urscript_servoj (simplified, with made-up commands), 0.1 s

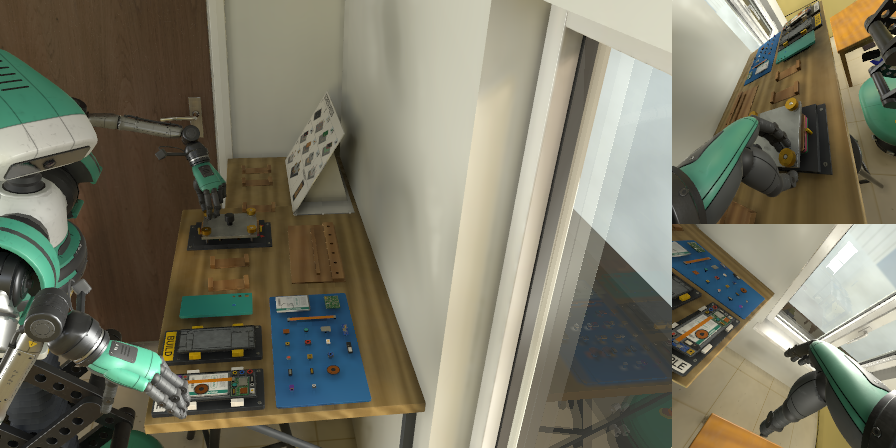R joints -4 46 60 135 71 -109 5, 322 -435 1029, 0 0 -100, 100 0 0, 96, tips 15 -12 123, 21 106 124, 4 106 125, -13 107 122, -28 104 102. L joints 66 106 -70 104 133 -62 -77, 372 448 906, 2 0 -100, -48 88 -1, 36, tips 14 -21 124, 24 -73 126, 6 -73 125, -10 -40 63, -21 -39 58. Torso joints 221. Base. Camera 507 -1190 1761, 13 87 -48, 99 -13 3
right: servoj([-0.0731, 0.8020, 1.0507, 2.3561, 1.2453, -1.9067, 0.0859])
right: rq_move(0)
right: set_thumb([0.015, -0.012, 0.123])
right: set_index([0.021, 0.106, 0.124])
right: set_middle([0.004, 0.106, 0.125])
right: set_ring([-0.013, 0.107, 0.122])
right: set_little([-0.028, 0.104, 0.102])
left: servoj([1.1455, 1.8515, -1.2220, 1.8109, 2.3199, -1.0867, -1.3427])
left: rq_move(158)
left: set_thumb([0.014, -0.021, 0.124])
left: set_index([0.024, -0.073, 0.126])
left: set_middle([0.006, -0.073, 0.125])
left: set_ring([-0.010, -0.040, 0.063])
left: set_little([-0.021, -0.039, 0.058])
set_torso([0.221])
set_base([0.000, 0.000, 0.0000])

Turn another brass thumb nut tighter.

left: servoj([1.1496, 1.8577, -1.2098, 1.8151, 2.3193, -1.0967, -1.3287])
left: rq_move(157)
left: set_middle([0.006, -0.072, 0.125])
left: set_ring([-0.010, -0.040, 0.065])
left: set_little([-0.021, -0.039, 0.060])
set_base([0.000, 0.000, -0.0003])
